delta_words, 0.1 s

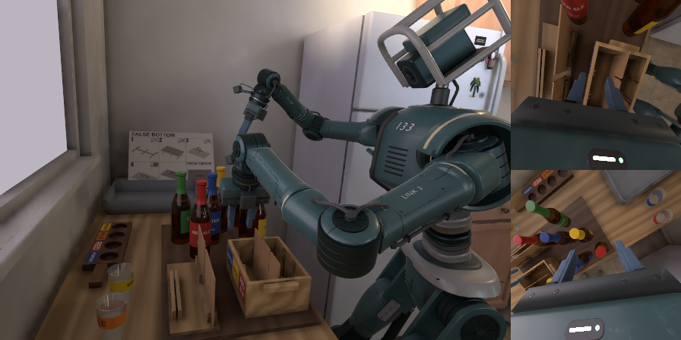R -40 144 1121, -39 92 2, 8 2 100, 69. L -18 310 745, -7 95 30, 96 -1 27, 35. Base. Camera 1291, 1 23 97, 100 -6 0

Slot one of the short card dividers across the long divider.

R right 0 L left 56 away 1 tipaway 0 open 2 B500500500
